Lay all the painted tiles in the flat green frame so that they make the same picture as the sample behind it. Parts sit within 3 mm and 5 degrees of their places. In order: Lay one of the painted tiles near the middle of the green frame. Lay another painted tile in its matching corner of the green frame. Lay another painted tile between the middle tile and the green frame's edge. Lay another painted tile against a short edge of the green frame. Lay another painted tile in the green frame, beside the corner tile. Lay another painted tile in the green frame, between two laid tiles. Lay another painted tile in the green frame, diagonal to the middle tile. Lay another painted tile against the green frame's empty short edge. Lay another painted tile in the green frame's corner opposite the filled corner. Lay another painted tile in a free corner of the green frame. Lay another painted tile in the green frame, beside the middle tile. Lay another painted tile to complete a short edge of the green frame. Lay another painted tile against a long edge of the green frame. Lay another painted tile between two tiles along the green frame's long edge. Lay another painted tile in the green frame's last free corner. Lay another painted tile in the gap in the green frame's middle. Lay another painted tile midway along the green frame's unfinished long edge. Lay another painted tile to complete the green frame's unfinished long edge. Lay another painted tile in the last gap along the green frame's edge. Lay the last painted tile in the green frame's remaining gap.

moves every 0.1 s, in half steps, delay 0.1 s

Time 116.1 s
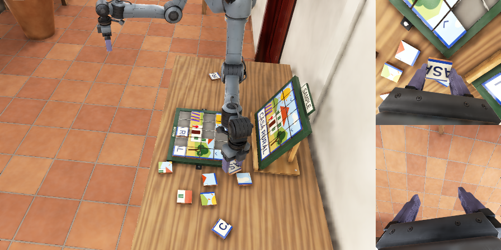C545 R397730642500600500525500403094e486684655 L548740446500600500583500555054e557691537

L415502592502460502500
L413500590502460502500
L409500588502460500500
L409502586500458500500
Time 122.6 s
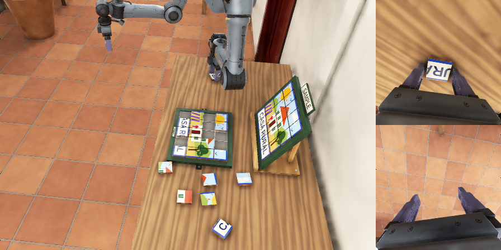C545 R397730641500600500525500403094e486684655 L545751605500600500532500405067e554687515

L500500500500500500460
L500500500500500500490
L500498500500500500490
L500486500500500500490
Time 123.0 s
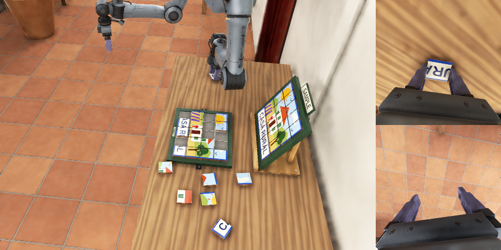C545 R397730641500600500525500403094e486684655 L545751605500600500532500405054e554687515

L498474498
L491466489500492500500
L478466478500482500500
L459472459500468500500
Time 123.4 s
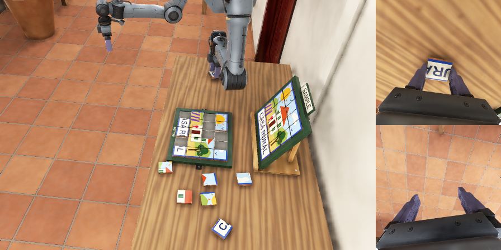C545 R397730642500600500525500403094e486684655 L544745603500600500537500407054e556686513

L442480442500454500500e545482465
L427488428500446500500e558480470
L417492424500440500500e559480482
L414496421500436502500e558486502
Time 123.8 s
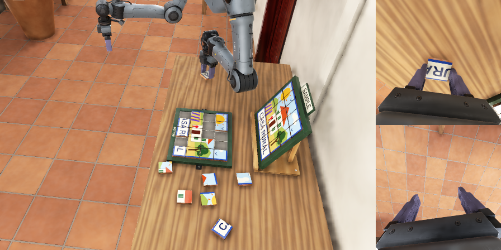C545 R397730641500600500525500403094e486684655 L530741590501600500568500426054e569682507

L414500419498434502500
L418500414498434502500
L422500410500436502500
L431500403498436502500
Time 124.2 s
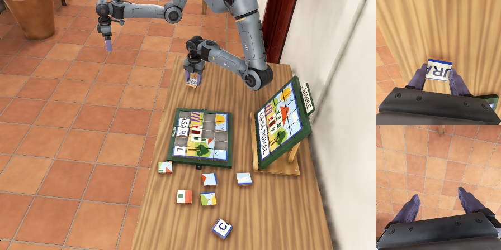C545 R397730642500600500525500403094e486684655 L511740571500600501595500468054e582681516

L443500398498436500500
L458500391498436500500
L474502388498434500500
L491502383498434502500
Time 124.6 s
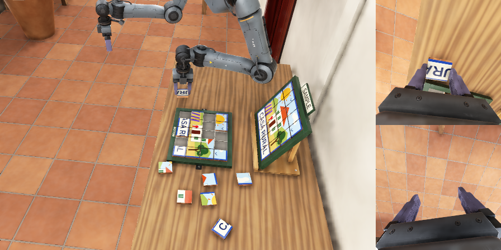C545 R397730642500600500525500403094e486684655 L501740547501600501598499517054e587683530

L503500382498436502500
L508500384498436500500
L508500384500434500500
L505500382500434500500
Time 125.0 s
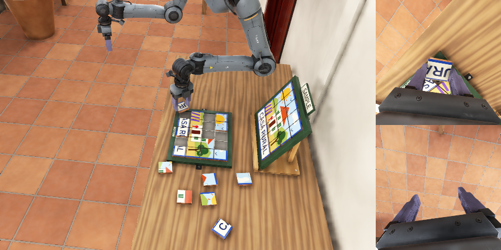C545 R397730642500600500525500403094e486684655 L501740521500600500578500563054e585684543

L503502384498436498500
L499502382498436498500
L496504385500438500500
L495506403500446500500
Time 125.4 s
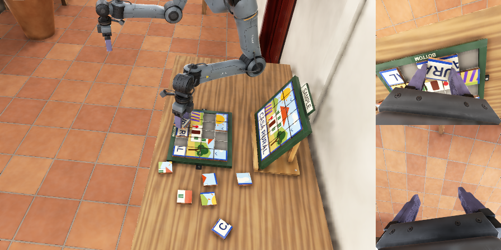C545 R397730641500600500525500403094e486684655 L502741495500600500538500593054e572689542

L495510425498458500500
L498510452498472500500
L498508476500484500500
L497506490
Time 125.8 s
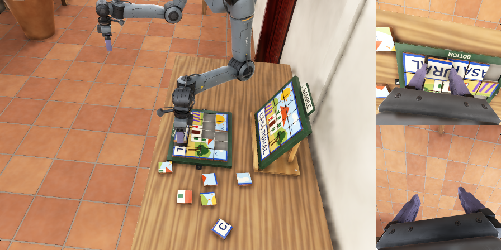C545 R397730641500600500525500403094e486684655 L502742481500600500512500599054e565690538

L498504498
L500502500
hold
hold
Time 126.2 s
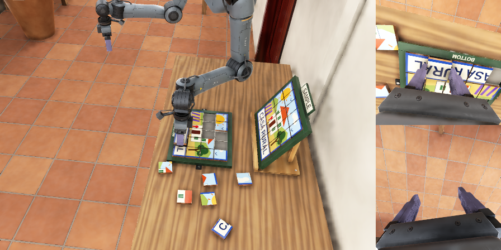C545 R397730641500600500525500403094e486684655 L501743479500600500509500600054e563691538

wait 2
L502506500
L504510500
L502510502
L500510500
